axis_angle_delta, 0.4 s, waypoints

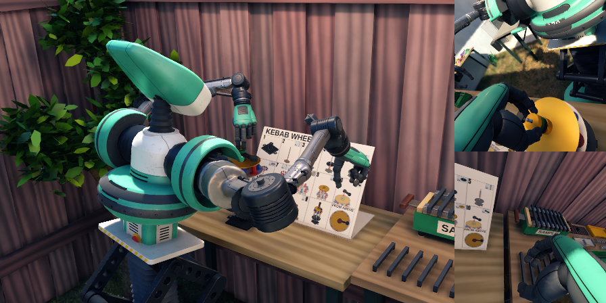R 391 -393 302, 5 16 -99, 94 -34 -1, 34, tips 15 22 124, 24 71 126, 6 71 126, -10 40 66, -22 39 59. L 406 52 301, 0 -1 -100, 64 77 0, 20, tips 16 -28 124, 24 -63 125, 6 -64 125, -10 -43 56, -22 -42 51. Base. Camera -680 -1113 888, 62 70 -36, 74 -67 -5

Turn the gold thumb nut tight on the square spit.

right position: -0.1 0.0 0.0; gripper: 3.4; thumb: 0.0 0.1 0.0; ring: 0.0 0.0 -0.1; little: 0.1 0.1 -0.1
left position: 0.0 0.0 0.0; rotation: 0.12 0.64 -0.76 0.6; gripper: 0.6; thumb: -0.1 -1.5 -0.4; index: -0.1 0.6 -0.2; middle: -0.1 0.9 -0.3; ring: 0.0 0.0 0.0; little: 0.1 0.0 0.1
base: 0.0 0.0 0.0
